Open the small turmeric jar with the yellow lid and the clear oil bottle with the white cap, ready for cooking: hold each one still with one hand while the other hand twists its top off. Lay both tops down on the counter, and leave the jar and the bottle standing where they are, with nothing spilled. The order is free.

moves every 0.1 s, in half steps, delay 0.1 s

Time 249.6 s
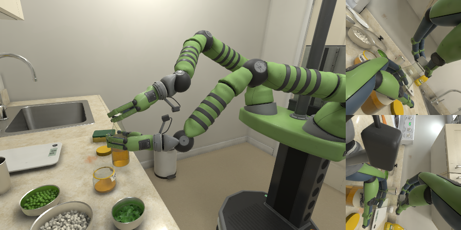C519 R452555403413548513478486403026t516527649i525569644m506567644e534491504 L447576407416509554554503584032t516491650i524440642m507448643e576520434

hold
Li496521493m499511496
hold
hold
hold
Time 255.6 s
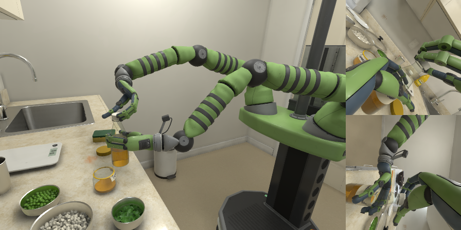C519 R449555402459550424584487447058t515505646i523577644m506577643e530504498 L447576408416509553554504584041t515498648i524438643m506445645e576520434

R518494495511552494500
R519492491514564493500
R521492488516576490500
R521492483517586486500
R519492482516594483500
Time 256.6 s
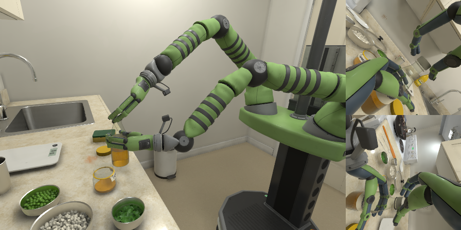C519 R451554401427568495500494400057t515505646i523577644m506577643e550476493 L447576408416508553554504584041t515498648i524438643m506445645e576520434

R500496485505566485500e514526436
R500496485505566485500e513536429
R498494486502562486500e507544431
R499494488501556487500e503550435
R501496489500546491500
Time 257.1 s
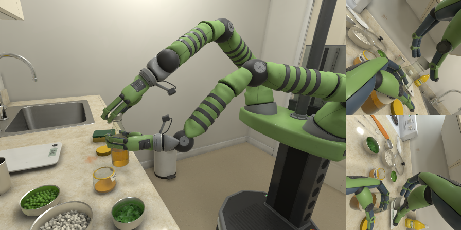C519 R452554401440575527458499409058t515504646i523577644m506577643e552482480 L447576408416508553554504584041t515497648i524438643m506445645e576520434

R501498494501530494500
hold
hold
hold
hold
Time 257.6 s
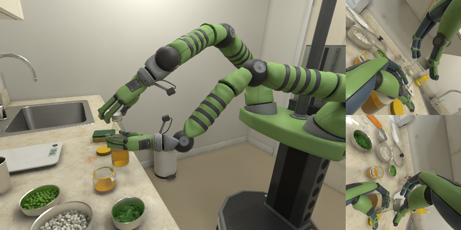C519 R452554400446577535446501416058t515504646i523577644m506577643e552486476 L447576407416508553554504584041t515497648i524438643m506445645e576520434

Rt500501500
hold
R500498500
hold
hold
hold
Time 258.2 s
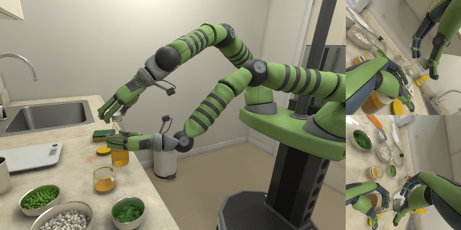C519 R452554400446577535446501416058t515504646i523577644m506577643e552486476 L447576407416508554554504584041t515497648i524438643m506445645e576520434

R507498499i500496500m500496500
R510498498i500495500m500495500
R510496498t500501500
R507498499t500499500i500496500m500495500
Rt500499500i500496500m500495500
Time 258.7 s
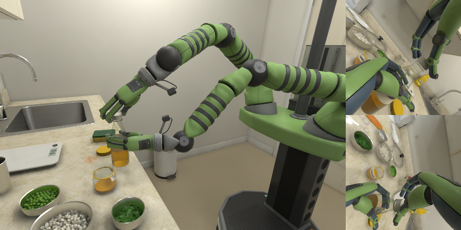C519 R453554400446577535446500416051t515505646i523571643m506572643e552486476 L447576407416508553554504584041t515497648i524438643m506445645e576520434

Ri500496500
Ri500496500m500496500
Ri500496500m500496500
Ri500496500m500496500
Ri500496500m500496500
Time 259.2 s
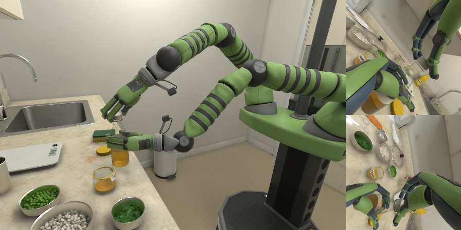C519 R453554400446577535446501416046t515504646i523565643m506565643e552486476 L447576407416508553554504584041t515497648i524438643m506445645e576520434

Ri500496500m500496500
R504498502500498500500i500496500m500496500
R505498504500480500500i500496500m500496500
R505498509500458500500i500501500m500499500
R505500513500436500500t500504501i499499500
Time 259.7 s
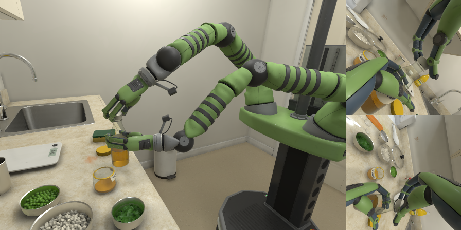C519 R453554400443577530453501412041t515504646i523561644m506560644e552484479 L447576407416508553554504584041t515497648i524438643m506445645e576520434

R507500514500424500500t500508501i499496498m500499499
R505498513498422499500t500511502i499493498m500497499
R503496512498426499500
R501496512498428499500t501509501i499491498m500495499
R500496513500428500500
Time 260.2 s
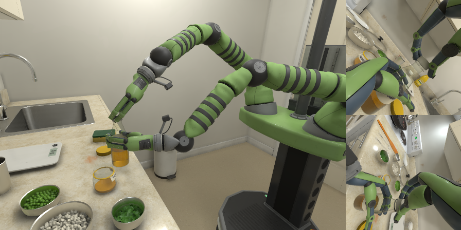C519 R453554400436577499502501400035t515510647i523561644m506560644e538486502 L447576407416508553554504584041t515497648i524438643m506445645e576520434

R499494513498428499500
R495494515498426499500
R493494515498426499500
R492494514497424501500
R492496512497430501500t498507501
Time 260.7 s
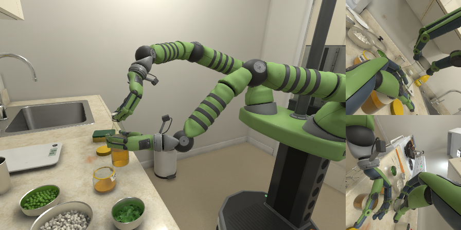C519 R453554401444577469550501413035t516510647i523561644m506559644e525509515 L447576408416509553554504584041t515497648i524438643m506445645e576520434

R493496510498438499500
R497498507498458499500
hold
hold
hold
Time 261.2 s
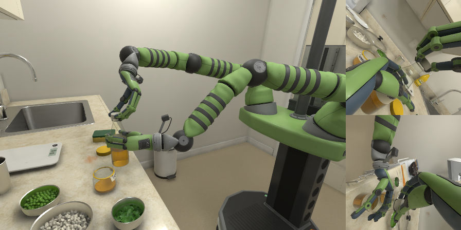C519 R452554401456576453572499431034t515511647i523561644m506559644e523518509 L446576408416509554554504584041t515497648i524438643m506445645e576520434

hold
Rt499505500i500493497m500497498
Rt500501500i500498499m500499499
Rt500499500i500501500m500501500
Rt500499500i499501500m500501500
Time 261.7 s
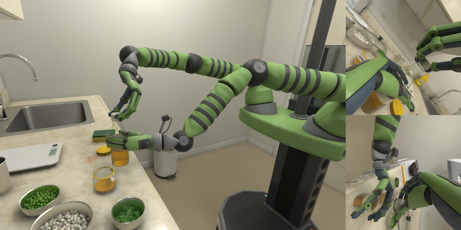C519 R452553401456577453572499431037t515510647i523562644m506561644e523518509 L447576408416509554554504584041t515497648i524438643m506445645e576520434

Rt500498500i499501500m500501500
Rt500497500i500501500m500502500
Rt500494499i500506499m500506499
Ri500512499m500513499
R503496499t500497499i500512499m500513499
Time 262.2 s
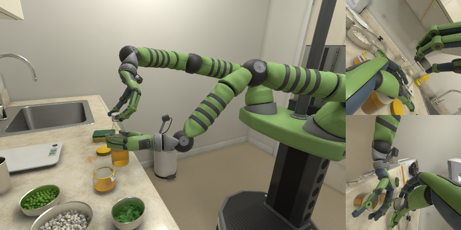C519 R452553401455576453572500431050t515504646i523570644m506568644e523518509 L447576408416509553554504584041t515497648i524438643m506445645e576520434

Rt500501500i500506500m500507500
Rt500502500i500499500m499500500
R505498498502508501500t500504500m500498500
R505498498502516501500
R506498496502526501500
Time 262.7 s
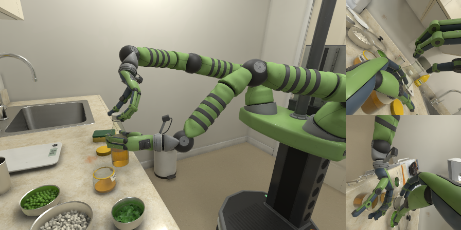C519 R452553401454577455570500428052t515507646i523574644m506574644e523517510 L447576408416508553554504584041t515497648i524438643m506445645e576520434

R506498496500536500500
R509500495500548500500e507456538
R510500492500558500500e517434525
R511500490499566502500
R511498485499570502500 Lt499470502
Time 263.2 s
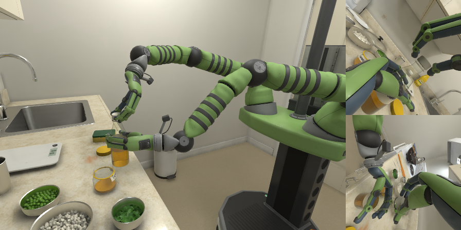C519 R452554401442577473543501410051t515508646i523574644m506574644e525506515 L447576408416508553554504584041t515497648i524438643m506445645e576520434

R510498487499572502500
R508498488498570499500
R505496489498568499500 Lt500472500
R503496488500570500500
R503494488499572502500
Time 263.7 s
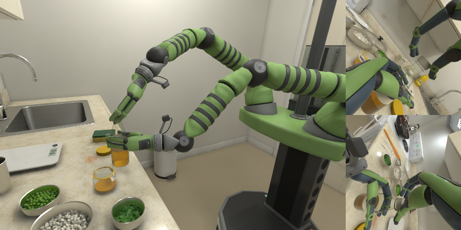C519 R453554401437577503496500400052t515507646i523574644m506574644e540485500 L447576407416508554554504584036t515493649i524438643m506445645e576520434

R501492487501570503500
R500490487501566503500
R499492488501560503500
R501494489501552503500
R503496493501536503500
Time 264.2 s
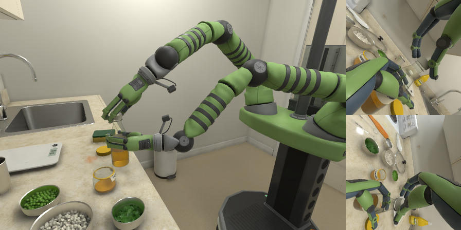C519 R453554400444577530454500411052t515507646i523574644m506574644e552483479 L447576407416508554554504584036t515493649i524438643m506445645e576520434

hold
hold
hold
hold
hold
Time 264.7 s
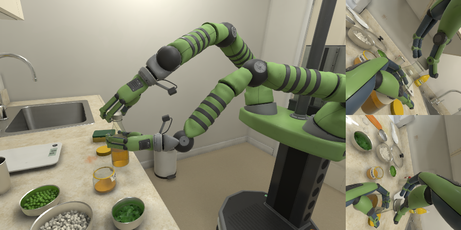C519 R453553400446577535446500416051t515508646i523574644m506574644e553485475 L447576407416509553554504584036t515493649i524438643m506445645e576520434

R503500499t500503500i500497500m500497500
R504500500t500505500i500495500m500495500
Rt499500500i500495500m500495500
Rt500499500i500495500m500495500
Rt500498500i500495500m500495500
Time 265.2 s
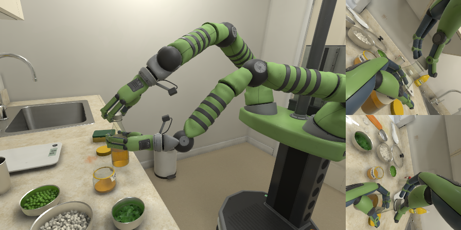C519 R453553400446576535446500416044t514509646i523568644m506569644e554485475 L447576407416509554554504584036t515493649i524438643m506445645e576520434

Ri500495500m500495500
Ri500495500m500495500
Ri500495500m500495500
Ri500495500m500495500
R502498501500498500500i500500499m500495500
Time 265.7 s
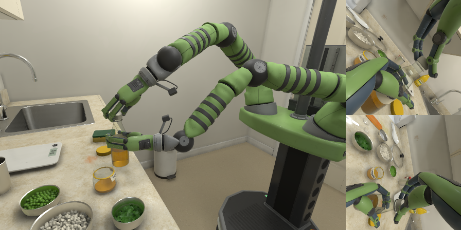C519 R453553400446576535446500416038t514508646i523562644m506561644e553485475 L447576407416508553554504584036t515493649i524438643m506445645e576520434

R503500503500480500500t501503500i500498499m500500499
R505500509500458500500t501508501i499496499m500499499e474476563
R505500513500436500500t501512501i499493498m500498498
R506500516500424500500
R504500515500422500500t499510501i499492497m500495498
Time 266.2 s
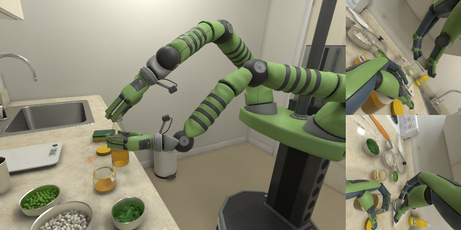C519 R453554400438576519472501404034t516512646i523561644m506561644e548481487 L447576407416508553554504584036t515493649i524438643m506445645e576520434

R502500514498424499500
R499498513498428499500
R497498512498430499500
R494496513498428499500
R494496513498426499500
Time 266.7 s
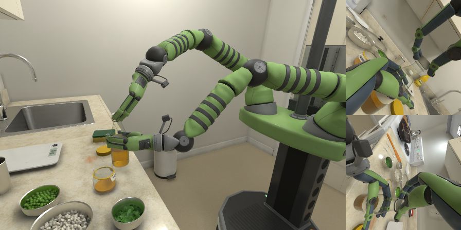C519 R454554400437577487521501402034t515512647i523561643m506561644e531494511 L447576407416509553554504584036t515493649i524438643m506445645e576520434

R492496514498424499500
R492496514498426499500
R491498511498430499500
R493498510498440499500
R496498505500458500500
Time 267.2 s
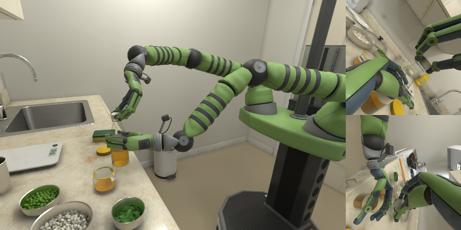C519 R453553401451577458565500424034t515512647i523561643m507561644e523515513 L446576408416509554554504584036t516493649i524438643m506445645e576520434

hold
hold
R502500501
hold
hold
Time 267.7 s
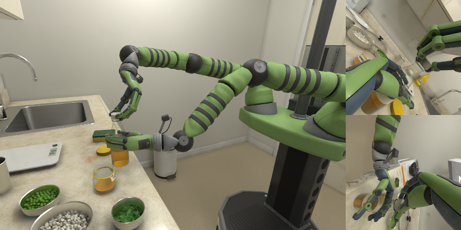C519 R453553401456577454572500431034t515512647i523561643m507561644e523518509 L447576407416509554554504584036t515493649i524438643m506445645e576520434

hold
Rt499504500i500496499m500497499
R499498502t500499500i500499500m500499500
Ri500501500m500501500
R500498500t500498500i500501500m500502500
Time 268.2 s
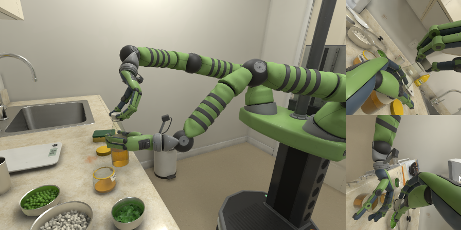C519 R453553401456577454572500431036t516511646i523562644m507562644e523518509 L447576407416509554554504584036t515493649i524438643m506445645e576520434

Rt500498500i500502500
Rt500497500i499502500m500502500
Rt500494499i499510499m500511499
Rt500496499i499511499m500511499
Rt500499500m500508500
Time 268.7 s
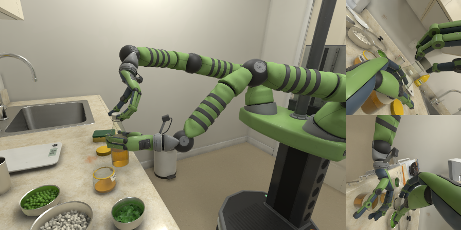C519 R452553401455577454572500431052t515505646i522573643m507572644e523518508 L447576407416509553554504584036t515493649i524438643m506445645e576520434

Rt500502500i501502500m499502500
R503498499500504500500i501499500
R504498500499510502500
R505498498499520502500
R508498497500530500500t499500500
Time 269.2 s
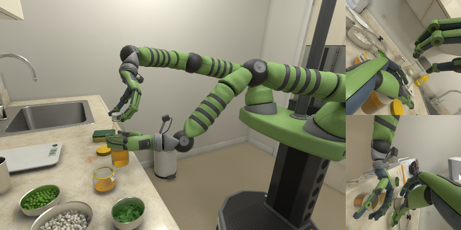C519 R452553401453577456569500427052t516508646i523575643m506574644e523517511 L447576407416509553554504584036t515493649i524438643m506445645e576520434

R510498493500542500500i500499501
R510498493500554500500e511442529
R510498492500562500500
R509498489500568500500
R510498487500570500500
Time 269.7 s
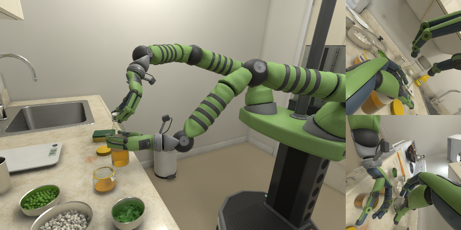C519 R453554401441577476538501408052t515508646i523574644m506574644e526504516 L447576407416509553554504584036t515493649i524438643m506445645e576520434

R508498486499572502500
R508498488497570501500
R505496489497570501500
R502494490500572500500t501501500
R501492489500572500500
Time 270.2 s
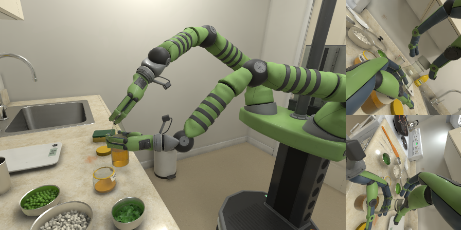C519 R453554401437577506491500400052t514507646i523574644m506574644e542483497 L447576407416508553554504584036t515493649i524438643m506445645e576520434

R499490488501568503500
R499492488501562503500
R501494489501556503500
R502496492501544503500
R502498495501528503500
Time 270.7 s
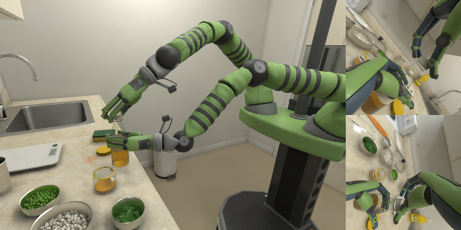C519 R453553400444577530454500411051t515508646i523574644m506574644e551483481 L447576407416508553554504584036t515493649i524438643m506445645e576520434

R503500497
hold
hold
hold
hold
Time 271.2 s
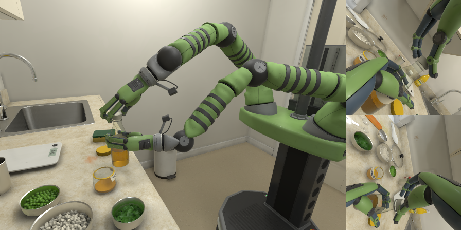C519 R453553400446576535446500416051t515508646i523574644m506574644e553485475 L447576407416508553554504584036t515493649i524438643m506445645e576520434

hold
R502494501t500505500i500494499m500495500
R502492501
Rt499500500i500494500m500495500
Rt499498500i500496500m500495500
Ri500496500m500495500
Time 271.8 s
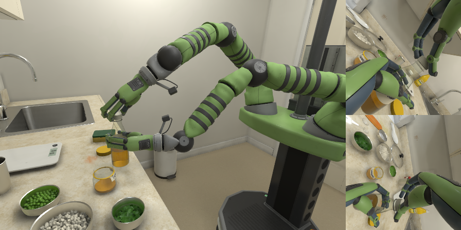C519 R453553400446576535446500416043t515510646i523567644m506568644e553485476 L447576407416509554554504584036t515493649i524438643m506445645e576520434

Ri500495500m500495500
Ri500495500m500495500
Ri500495500m500495500
Ri499500500m500495500
R503498503500496500500i500501500m500495500
